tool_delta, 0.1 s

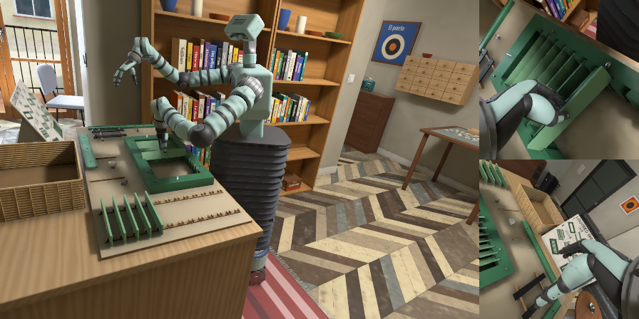R -510 300 1407, 0 100 0, -61 0 -79, 81, tips 13 -10 103, 18 89 104, 3 90 105. L -272 534 1196, 26 85 -45, 40 -52 -75, 1, tips 13 -32 104, 20 -46 105, 5 -45 105. Base. Camera 600, 5 40 91, 99 -13 0

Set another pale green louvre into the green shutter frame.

R501500500500500500500t500500500i500500500m500500500 L501502509517501500499t501488496i499506498m500507497 B500500500
